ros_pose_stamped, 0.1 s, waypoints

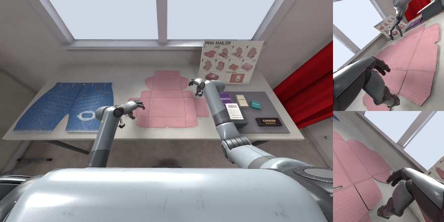R 699 -206 39, 24 10 -97, 88 40 26, 73, tips 17 2 123, 28 92 125, 6 92 125, -17 92 121. L 496 190 36, 20 -17 -97, -75 61 -26, 73, tips 17 -2 124, 28 -91 125, 6 -92 125, -17 -91 121. Base. Camera 119 0 666, 52 0 -85, 0 -100 0
right_pose: {position: {x: 0.6993, y: -0.2055, z: 0.0386}, orientation: {x: 0.535, y: 0.835, z: 0.109, w: 0.073}}
right_gripper: {position: 0.0729}
right_thumb: {thumb_x: 0.0168, thumb_y: 0.0023, thumb_z: 0.1234}
right_index: {index_x: 0.0277, index_y: 0.0915, index_z: 0.1248}
right_middle: {middle_x: 0.0056, middle_y: 0.0919, middle_z: 0.1246}
right_ring: {ring_x: -0.0166, ring_y: 0.0917, ring_z: 0.1209}
left_pose: {position: {x: 0.4956, y: 0.1895, z: 0.0364}, orientation: {x: -0.423, y: 0.897, z: -0.117, w: 0.054}}
left_gripper: {position: 0.0727}
left_thumb: {thumb_x: 0.0167, thumb_y: -0.0020, thumb_z: 0.1237}
left_index: {index_x: 0.0276, index_y: -0.0909, index_z: 0.1247}
left_middle: {middle_x: 0.0056, middle_y: -0.0915, middle_z: 0.1245}
left_ring: {ring_x: -0.0166, ring_y: -0.0915, ring_z: 0.1209}
base: {forward: 0.0000, left: 0.0000, turn_left: 0.000}

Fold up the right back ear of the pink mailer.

right_pose: {position: {x: 0.6993, y: -0.2056, z: 0.0297}, orientation: {x: 0.535, y: 0.835, z: 0.109, w: 0.073}}
right_gripper: {position: 0.0740}
right_thumb: {thumb_x: 0.0166, thumb_y: 0.0018, thumb_z: 0.1234}
right_index: {index_x: 0.0280, index_y: 0.0916, index_z: 0.1247}
right_middle: {middle_x: 0.0056, middle_y: 0.0925, middle_z: 0.1246}
right_ring: {ring_x: -0.0168, ring_y: 0.0918, ring_z: 0.1209}
left_pose: {position: {x: 0.4948, y: 0.1896, z: 0.0270}, orientation: {x: -0.423, y: 0.897, z: -0.116, w: 0.051}}
left_thumb: {thumb_x: 0.0169, thumb_y: -0.0019, thumb_z: 0.1239}
left_index: {index_x: 0.0276, index_y: -0.0912, index_z: 0.1241}
left_middle: {middle_x: 0.0056, middle_y: -0.0921, middle_z: 0.1245}
left_ring: {ring_x: -0.0169, ring_y: -0.0913, ring_z: 0.1209}
base: {forward: 0.0001, left: 0.0000, turn_left: 0.001}
